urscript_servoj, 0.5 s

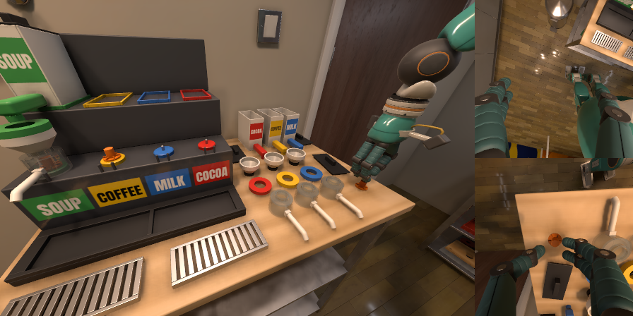R joints 46 115 -83 120 90 -38 -54, 228 -513 47, -1 1 -100, 30 95 0, 26, tips 0 -22 145, 12 21 146, -12 21 146. L joints 91 113 -51 133 -56 99 -42, 265 339 362, 0 0 -100, 0 -100 0, 126, tips 0 75 145, 12 -74 147, -12 -74 147. Torso joints 471. Base. Head -38 31. Camera 179 -55 285, 67 -52 -52, -61 -79 0
servoj([0.8005, 1.9985, -1.4548, 2.0965, 1.5714, -0.6714, -0.9401]) # right
rq_move(203) # right
set_thumb([0.000, -0.022, 0.145]) # right
set_index([0.012, 0.021, 0.146]) # right
set_middle([-0.012, 0.021, 0.146]) # right
servoj([1.5960, 1.9686, -0.8816, 2.3203, -0.9740, 1.7223, -0.7304]) # left
rq_move(0) # left
set_thumb([0.000, 0.075, 0.145]) # left
set_index([0.012, -0.074, 0.147]) # left
set_middle([-0.012, -0.074, 0.147]) # left
set_torso([0.471])
set_base([0.000, 0.000, 0.0000])
set_head([-0.6612, 0.5471])

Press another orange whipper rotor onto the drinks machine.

servoj([0.7691, 1.9299, -1.4703, 2.0596, 1.4993, -0.6332, -0.8833]) # right
set_thumb([0.000, -0.023, 0.145]) # right
set_index([0.012, 0.021, 0.147]) # right
set_middle([-0.012, 0.020, 0.146]) # right
set_base([0.000, 0.000, 0.0001])
